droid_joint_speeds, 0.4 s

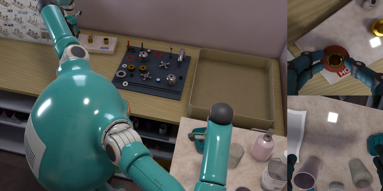R joints 11 95 44 127 -66 112 167, 303 -382 255, 0 1 -100, 50 87 0, 126, tips 0 -75 146, 12 74 147, -12 74 147. L joints 90 116 -117 61 -45 64 -125, 244 772 74, 0 -1 -100, 27 -96 1, 33, tips 0 24 145, 12 -26 147, -12 -26 146. Torso joints 419. Base. Camera -198 -763 1187, 36 58 -73, 86 -51 1

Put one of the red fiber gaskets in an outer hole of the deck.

[0.00, 0.00, 0.00, 0.00, 0.00, 0.00, 0.00, 0.00, 0.000, 0.000, 0.000, 0.000, 0.000, 0.000, 0.000, 0.000, 0.000, -0.04, -0.04, -0.06, -0.01, 0.09, -0.07, -0.04, 0.86, 0.000, 0.000, 0.000, 0.000, 0.000, 0.000, 0.000, 0.000, 0.000, 0.000, 0.000, 0.000, 0.000]
